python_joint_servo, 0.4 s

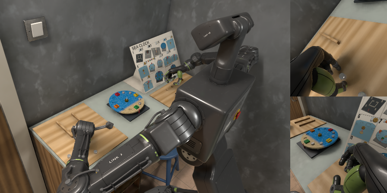R joints -6 85 -19 96 147 -47 -42, 375 -345 96, -20 61 -77, 91 40 9, 13, tips 17 27 107, 17 67 108, 6 43 74, -10 40 66, -21 39 60. L joints 37 67 -59 116 50 -45 24, 431 247 25, -1 -1 -100, -88 47 0, 15, tips 15 -26 124, 15 -68 125, 7 -43 74, -10 -40 66, -21 -39 60. Torso joints 445. Base. Camera -164 679 864, 45 -65 -61, -77 -63 9
right.servo_j([-0.103, 1.490, -0.328, 1.679, 2.568, -0.824, -0.737])
right.gripper.move(0.013)
right.move_thumb(0.017, 0.027, 0.107)
right.move_index(0.017, 0.067, 0.108)
right.move_middle(0.006, 0.043, 0.074)
right.move_ring(-0.010, 0.040, 0.066)
right.move_little(-0.021, 0.039, 0.060)
left.servo_j([0.638, 1.168, -1.038, 2.018, 0.881, -0.792, 0.425])
left.gripper.move(0.015)
left.move_thumb(0.015, -0.026, 0.124)
left.move_index(0.015, -0.068, 0.125)
left.move_middle(0.007, -0.043, 0.074)
left.move_ring(-0.010, -0.040, 0.066)
left.move_little(-0.021, -0.039, 0.060)
torso.move(0.445)
base.move(0.000, 0.000, 0.000)

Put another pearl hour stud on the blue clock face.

right.gripper.move(0.014)
right.move_index(0.018, 0.067, 0.108)
right.move_middle(0.006, 0.044, 0.074)
left.gripper.move(0.005)
left.move_thumb(0.015, -0.033, 0.124)
left.move_index(0.015, -0.061, 0.125)
left.move_middle(0.006, -0.044, 0.074)
